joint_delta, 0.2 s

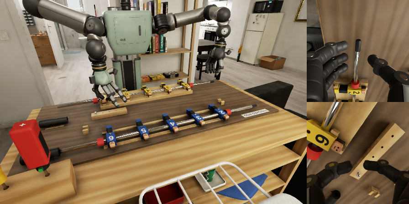R joints 115 39 -122 104 -70 14 112, 534 -234 76, 1 1 -100, 77 64 1, 17, tips 0 -19 129, 23 102 129, 0 16 130, -23 97 134. L joints 128 71 -128 106 -83 15 -59, 462 434 110, 0 -7 -100, 100 -2 0, 34, tips 0 27 145, 23 -25 146, 0 -25 147, -23 -25 146. Torso joints 671. Base. Camera 1250 -247 424, -83 29 -47, 34 94 -2

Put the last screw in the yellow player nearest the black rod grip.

R501505464428515516423501t500500500i500500500m500500500r500503498 L501500500500499500500501t500500500i500499500m500499500r500499500 B500500500
